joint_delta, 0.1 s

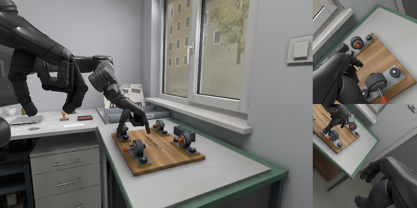R joints -27 117 35 122 103 -44 13, 423 -243 283, 0 0 -100, 82 57 0, 37, tips 15 21 124, 24 72 125, 6 73 125, -10 40 66, -22 39 59. L joints 94 21 -102 98 53 -86 103, 526 68 133, -1 2 -100, -93 -37 1, 70, tips 15 11 123, 15 -104 124, 6 -44 74, -10 -40 66, -21 -39 59. Torso joints 275. Base. Camera 602 -524 335, 1 99 -15, 100 0 2

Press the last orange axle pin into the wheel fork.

R500500500500500500500499t500500500i500500500m500499500r500500500l500500500 L477497497493479497543499t500500500i500500500m500500499l500500499 B500500500
